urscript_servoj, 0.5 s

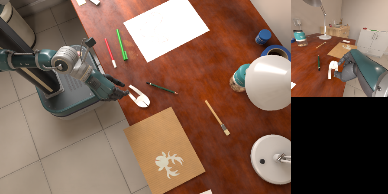R joints -42 -7 34 135 -17 -42 80, 258 -426 816, 60 -17 -78, 6 -97 25, 11, tips 15 28 125, 16 65 125, 6 44 74, -10 40 66, -21 39 60. Torso joints 684. Camera 214 -717 1650, 11 26 -96, 90 -44 -1
servoj([-0.7376, -0.1172, 0.5932, 2.3604, -0.3006, -0.7287, 1.4028])
rq_move(227)
set_thumb([0.015, 0.028, 0.125])
set_index([0.016, 0.065, 0.125])
set_middle([0.006, 0.044, 0.074])
set_ring([-0.010, 0.040, 0.066])
set_little([-0.021, 0.039, 0.060])
set_torso([0.684])

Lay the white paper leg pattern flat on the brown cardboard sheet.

servoj([-0.7172, -0.0694, 0.5072, 2.3092, -0.4209, -0.8399, 1.5751])
set_thumb([0.015, 0.028, 0.124])
set_index([0.015, 0.065, 0.126])
set_middle([0.006, 0.043, 0.074])
set_ring([-0.010, 0.040, 0.065])
set_little([-0.021, 0.039, 0.059])
